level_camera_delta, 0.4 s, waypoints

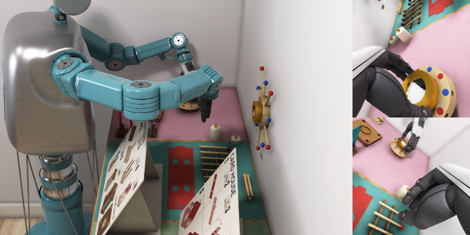R 106 876 1433, -1 100 0, 16 0 99, 12, tips 15 33 125, 21 60 125, 4 60 125. L 65 999 1804, -1 100 0, -51 0 86, 62, tips 15 -9 124, 21 -86 125, 4 -85 126. Base. Camera 1067, 1 52 85, 100 -1 0

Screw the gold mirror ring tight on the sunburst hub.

R512538466499493500501t500500500i500500500m500500500 L502513504500503500485t502472496i500517499m500510499 B500500500
